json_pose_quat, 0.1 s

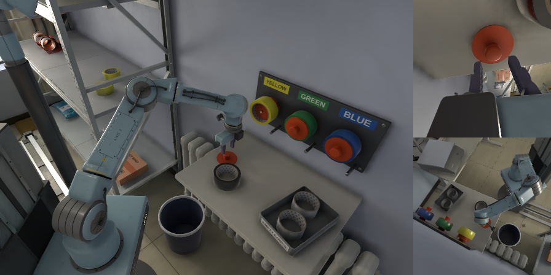R 512 371 59, 0 1 -100, -72 -70 -1, 42. Base. Camera 419 -417 746, -1 77 -63, 100 2 1
{"arm": {"position": [0.512, 0.371, 0.059], "rotation": [0.005, -0.921, 0.390, 0.004], "gripper": 0.042}, "base": [0.000, 0.000, 0.000]}

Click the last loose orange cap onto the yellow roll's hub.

{"arm": {"position": [0.513, 0.370, 0.043]}}
